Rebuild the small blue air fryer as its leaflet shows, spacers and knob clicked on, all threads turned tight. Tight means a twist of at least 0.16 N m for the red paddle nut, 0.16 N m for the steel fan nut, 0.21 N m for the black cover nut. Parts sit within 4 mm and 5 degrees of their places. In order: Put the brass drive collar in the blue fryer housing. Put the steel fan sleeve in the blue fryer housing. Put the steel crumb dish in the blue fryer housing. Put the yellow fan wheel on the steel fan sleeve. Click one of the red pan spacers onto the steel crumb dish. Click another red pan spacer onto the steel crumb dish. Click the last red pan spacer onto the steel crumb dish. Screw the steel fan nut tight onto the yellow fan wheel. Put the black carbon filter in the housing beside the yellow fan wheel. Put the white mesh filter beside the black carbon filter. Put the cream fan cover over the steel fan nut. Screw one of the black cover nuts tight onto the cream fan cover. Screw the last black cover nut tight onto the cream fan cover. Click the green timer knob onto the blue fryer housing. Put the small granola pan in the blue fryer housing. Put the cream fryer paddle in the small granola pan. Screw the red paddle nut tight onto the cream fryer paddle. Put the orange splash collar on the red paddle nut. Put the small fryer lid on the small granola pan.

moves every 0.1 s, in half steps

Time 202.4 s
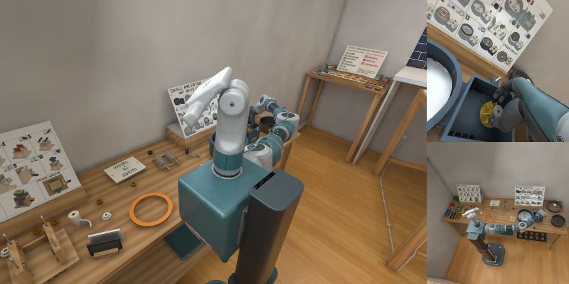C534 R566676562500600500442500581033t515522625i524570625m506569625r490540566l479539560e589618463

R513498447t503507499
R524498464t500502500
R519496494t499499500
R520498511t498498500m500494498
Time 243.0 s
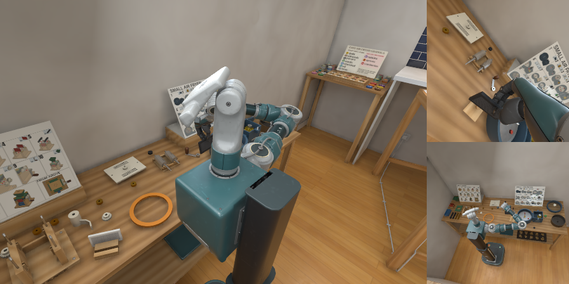C534 R503649477529596501429521567003t515538624i523556625m506555625r490543556l478542551e589611463

R539500549498538496500
R538498551498538496500
R538498551499538498500
R540498551499538498500
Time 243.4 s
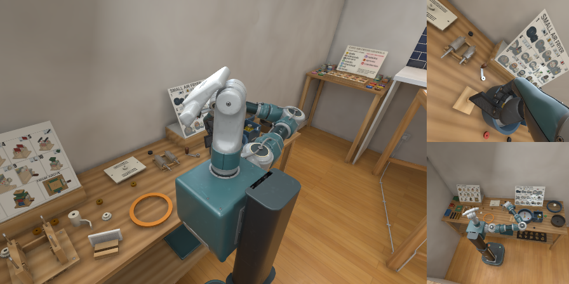C534 R511649488529595491450523584003t515538624i523556625m506555625r490543556l478542551e591612462

R541498553498538496500
R541498553498538496500
R541500554499538498500t501515495
R543498554497538499500
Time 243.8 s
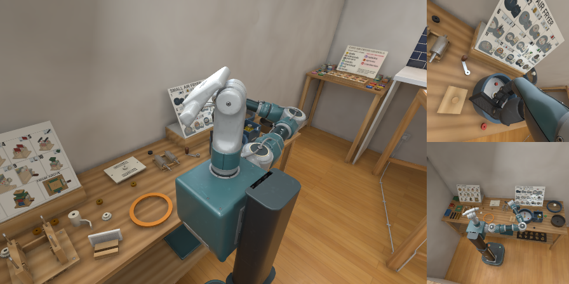C534 R520649499527595482475525594003t515538624i523556625m506555625r490543556l478542551e591612461

R546498555497538499500
R545498557497538499500
R546498559499538498500
R546498559499538498500
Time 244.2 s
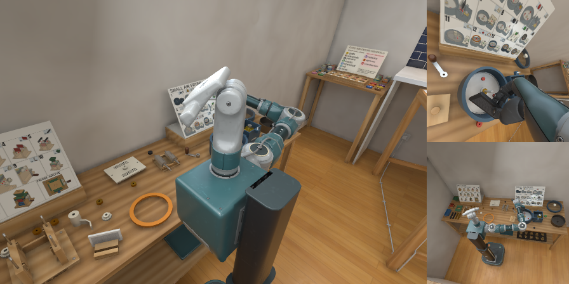C534 R530649511521594473503527596003t514537624i523555625m506555625r490543556l478542551e591612462

R548498560497536499500
R552498563498536501500
R555498566498538501500
R556500568497538499500
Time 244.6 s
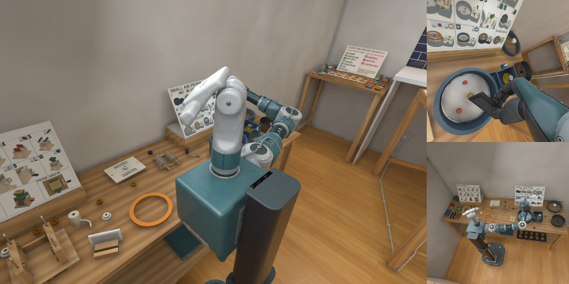C534 R540649525513593466529530591003t514537624i523555625m506555625r490543556l478542551e588612464

R556500570497538499500
R561498575500538500500e462476518
R561498577500536500500e450472525
R561498575500532500500e436478528
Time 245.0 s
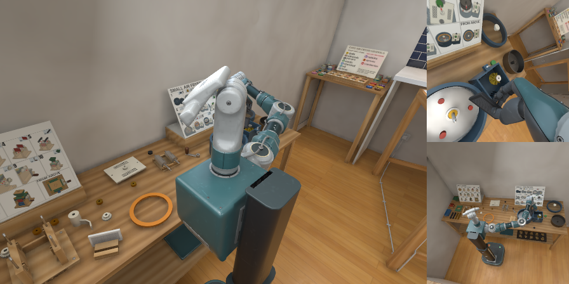C534 R552649541502592461552532579003t514537624i523555625m506555625r490543556l478542551e579608468

R553504567500526500500
R541506553502518499500
R530508537502512499500
R525508531502508499500
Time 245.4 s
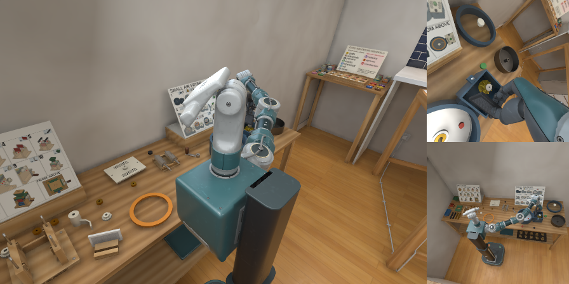C534 R561651554496592460564533570003t514537624i523555625m506555625r490543556l478542551e565606473

R522512521502506499500
R513522510
R507524501
R504514494
